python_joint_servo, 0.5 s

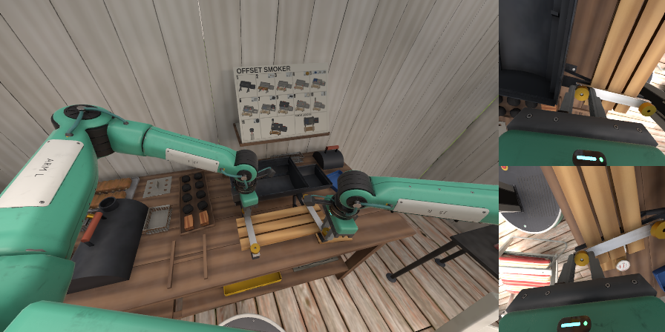R joints 93 54 -105 130 -98 79 161, 430 -215 161, 1 0 -100, 99 10 1, 26. L joints 99 26 -110 113 -89 72 -160, 487 56 162, 0 0 -100, -92 -40 0, 26. Torso joints 636. Base. Head 6 41. Camera 142 7 675, 75 8 -66, 10 -99 0
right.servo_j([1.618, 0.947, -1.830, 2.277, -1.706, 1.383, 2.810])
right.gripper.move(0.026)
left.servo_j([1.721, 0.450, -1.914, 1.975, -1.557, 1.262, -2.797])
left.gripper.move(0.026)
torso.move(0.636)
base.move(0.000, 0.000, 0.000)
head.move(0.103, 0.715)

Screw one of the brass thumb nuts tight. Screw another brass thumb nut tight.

right.servo_j([1.609, 0.948, -1.826, 2.272, -1.709, 1.380, 2.892])
right.gripper.move(0.000)
left.servo_j([1.720, 0.449, -1.915, 1.976, -1.558, 1.262, -2.880])
left.gripper.move(0.000)
torso.move(0.638)
head.move(0.102, 0.716)
